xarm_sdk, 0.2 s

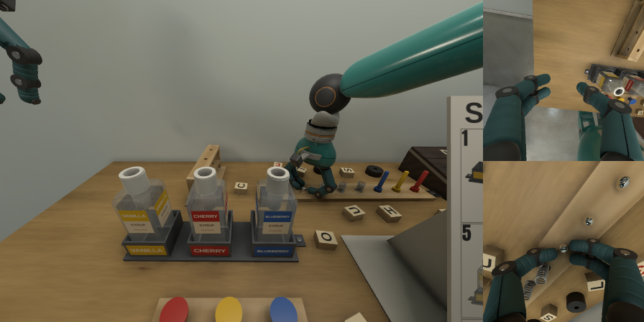R 528 -166 10, 1 1 -100, 75 66 1, 15, tips 0 -17 129, 12 16 130, -12 15 131. L 440 331 259, -1 0 -100, 8 -100 0, 40, tips 0 29 145, 12 -28 147, -12 -28 146. Base. Head 0 30. Camera 198 0 287, 87 0 -50, 0 -100 0
right.set_servo_cartesian([527.8, -165.6, 10.0, 179.3, 0.1, 131.6])
right.set_gripper_position(102)
right.move_thumb(0.0, -16.8, 129.1)
right.move_index(11.5, 15.5, 130.5)
right.move_middle(-11.5, 15.3, 130.5)
left.set_servo_cartesian([440.3, 331.2, 258.8, -179.9, 0.3, 4.4])
left.set_gripper_position(270)
left.move_thumb(0.0, 29.1, 145.4)
left.move_index(11.5, -27.9, 146.7)
left.move_middle(-11.5, -28.1, 146.5)
base.move(0.0, 0.0, 0.0)
head.move(0.0, 29.8)

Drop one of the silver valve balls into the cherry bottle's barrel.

right.set_gripper_position(37)
right.move_thumb(0.0, -11.8, 129.2)
right.move_index(11.5, 10.5, 130.5)
right.move_middle(-11.5, 10.3, 130.6)
left.set_servo_cartesian([440.5, 331.2, 258.8, -179.9, 0.4, 4.4])
left.set_gripper_position(272)
left.move_thumb(0.0, 29.2, 145.3)
left.move_index(11.5, -28.3, 146.8)
left.move_middle(-11.5, -28.7, 146.4)
head.move(-0.1, 29.8)
